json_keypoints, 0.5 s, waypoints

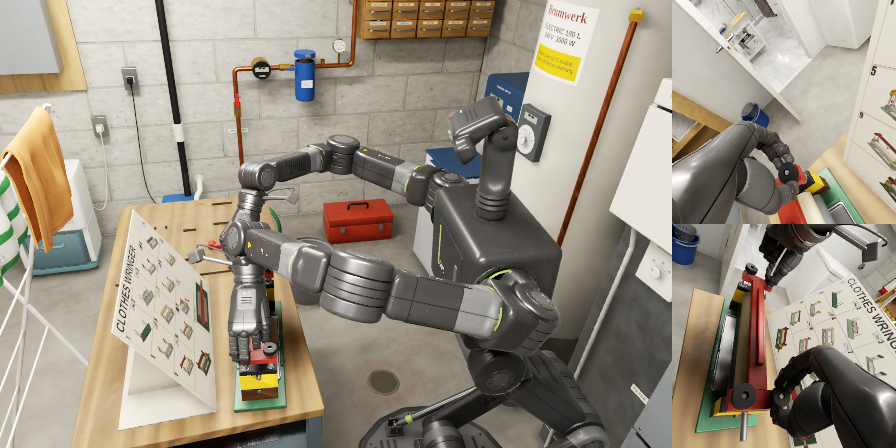R 541 -148 152, 0 -1 -100, 45 89 -1, 20, tips 14 29 124, 23 64 125, 6 64 125, -10 40 60, -21 40 55. L 534 122 152, 0 0 -100, -4 -100 0, 19, tips 15 -29 124, 24 -63 125, 6 -63 125, -10 -40 60, -21 -40 55. Base. Camera 443 808 881, -10 -84 -54, -99 10 3
{"right": {"points": [541.1, -147.4, 272.5, 532.1, -166.0, 152.6, 550.0, -130.3, 152.3], "thumb": [13.9, 29.3, 123.9], "index": [23.3, 64.5, 125.3], "middle": [5.6, 64.1, 125.1], "ring": [-9.5, 40.5, 60.1], "little": [-20.6, 40.0, 54.5]}, "left": {"points": [533.7, 122.1, 272.1, 533.1, 102.6, 152.0, 534.6, 142.0, 152.1], "thumb": [15.4, -29.0, 124.0], "index": [23.8, -63.5, 124.9], "middle": [6.2, -63.4, 124.7], "ring": [-9.6, -40.0, 60.4], "little": [-20.7, -40.2, 54.5]}, "base": [0.0, 0.0, 0.000]}

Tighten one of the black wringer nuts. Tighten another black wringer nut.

{"right": {"points": [542.3, -146.9, 272.8, 530.1, -149.6, 152.9, 553.7, -144.6, 152.8], "thumb": [17.0, 45.4, 119.4], "index": [22.3, 56.9, 123.3], "middle": [5.6, 56.1, 122.1], "ring": [-10.5, 41.7, 56.3], "little": [-20.8, 40.6, 51.5]}, "left": {"points": [535.2, 122.9, 272.4, 525.0, 115.7, 152.5, 544.4, 130.1, 152.4], "thumb": [15.5, -40.0, 121.0], "index": [22.9, -57.9, 123.3], "middle": [6.2, -57.5, 122.8], "ring": [-10.0, -41.3, 56.8], "little": [-21.1, -41.1, 51.5]}, "base": [0.1, 0.0, 0.000]}
